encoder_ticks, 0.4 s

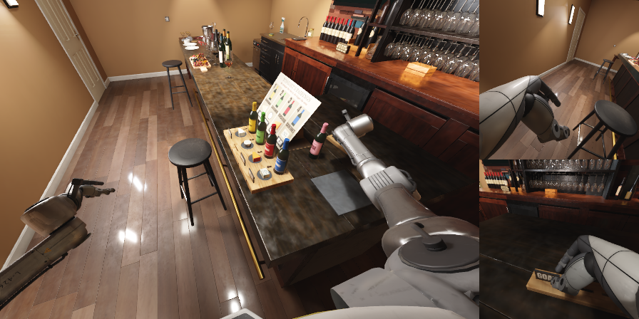R joints 32 50 -6 46 15 -49 92, 696 -799 61, 52 2 -85, 3 -100 0, 4, tips 16 36 134, 17 65 135, 7 47 80, -11 44 70. L joints 21 56 -41 108 5 -51 125, 692 329 86, 51 -49 -70, -70 -72 -1, 29, tips 13 -19 134, 17 -83 136, 7 -47 80, -11 -44 72. Torso joints 930. Base. Head -18 44. Camera 135 -27 633, 68 -23 -69, -31 -95 0
2416,2612,1976,2567,2220,1488,3095,4,16,36,134,17,65,135,7,47,80,-11,44,70,2284,2689,1585,3278,2110,1467,3476,29,13,-19,134,17,-83,136,7,-47,80,-11,-44,72,930,0,0,2048,1839,2545

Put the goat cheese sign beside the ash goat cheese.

2441,2598,1962,2513,2209,1521,3099,4,16,36,134,17,65,135,7,47,80,-11,43,71,2283,2689,1585,3279,2110,1467,3476,30,13,-19,134,17,-83,136,7,-47,80,-11,-44,72,930,0,0,2048,1840,2545
